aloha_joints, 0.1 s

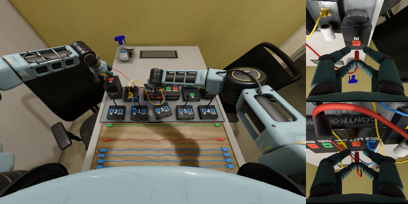R joints 80 13 -105 77 -131 61 173, 603 -12 148, 55 2 -84, 2 100 4, 26, tips 19 -21 131, 19 21 131, -19 9 129, -19 -8 129. L joints 97 50 -111 87 77 -55 -44, 623 284 225, 43 2 -90, -4 100 0, 26, tips 19 21 131, 19 -21 131, -19 -9 130, -19 8 130. Torso joints 749. Base. Head 0 57. Camera 125 1 685, 54 0 -84, 0 -100 0
[1.699, 0.868, -1.941, 1.516, 1.340, -0.964, -0.762, 0.24, 0.019, 0.021, 0.131, 0.019, -0.021, 0.131, -0.019, -0.009, 0.130, -0.019, 0.008, 0.130, 1.399, 0.224, -1.830, 1.348, -2.285, 1.056, 3.017, 0.24, 0.019, -0.021, 0.131, 0.019, 0.021, 0.131, -0.019, 0.009, 0.129, -0.019, -0.008, 0.129, 0.749, 0.000, 0.000, 0.000, -0.002, 1.000]

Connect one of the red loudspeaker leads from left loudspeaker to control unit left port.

[1.680, 0.911, -1.967, 1.604, 1.211, -0.894, -0.650, 0.24, 0.019, 0.021, 0.131, 0.019, -0.021, 0.131, -0.019, 0.015, 0.116, -0.019, -0.016, 0.116, 1.356, 0.221, -1.813, 1.340, -2.331, 1.067, 3.019, 0.24, 0.019, -0.021, 0.131, 0.019, 0.021, 0.131, -0.019, -0.014, 0.115, -0.019, 0.015, 0.115, 0.748, 0.000, 0.000, 0.000, -0.001, 1.000]
